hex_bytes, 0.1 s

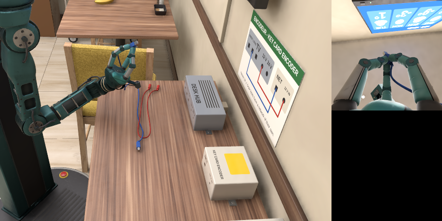R -87 555 1031, 44 -89 15, -62 -18 76, 5, tips 0 -5 151, 12 7 152, -12 7 152. Base. Camera 855, 4 62 78, 100 -7 0

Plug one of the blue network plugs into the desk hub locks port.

7F88108077F27E3823EF0800800800800800800800800800800800800
